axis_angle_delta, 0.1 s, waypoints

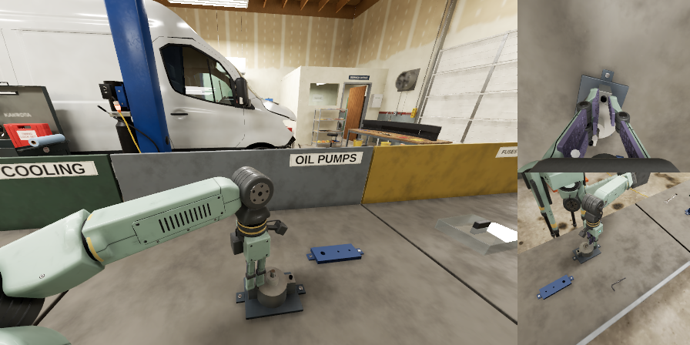R 556 -57 72, 0 0 -100, 98 20 0, 15. Base. Camera 247 -16 465, 92 -16 -35, -17 -98 0

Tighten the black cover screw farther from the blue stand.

position: 0.1 0.2 0.0; rotation: 0.00 0.00 1.00 55.1
base: 0.0 0.0 0.0
